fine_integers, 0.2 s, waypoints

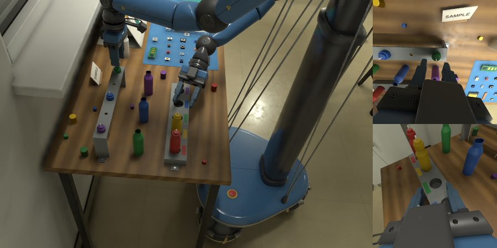R 346 105 67, 29 81 -50, 94 -34 0, 50. L 584 14 156, 0 0 -100, -16 -99 0, 36. Base. Camera 367 958 891, -3 -67 -74, -100 -4 8
34553,10520,6690,-18925,-13312,-10886,5031,58356,1396,15565,-31307,2570,42,3633,0,0,0

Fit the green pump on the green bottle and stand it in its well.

34537,10553,6694,-18920,-13317,-10884,5031,58840,955,13932,-31413,-168,46,3633,-4,8,3
